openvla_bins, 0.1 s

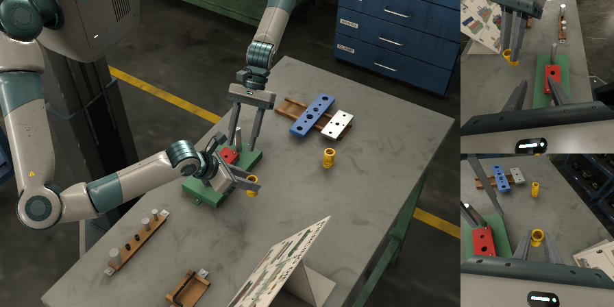R 59 78 1422, 66 25 71, 43 65 -63, 31. L 30 -27 1507, -22 96 18, -91 -26 32, 55. Base. Camera 1214, -6 -67 -74

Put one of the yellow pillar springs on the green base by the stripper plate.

114 118 125 128 118 119 40 144 125 127 126 118 117 110 128 128 128
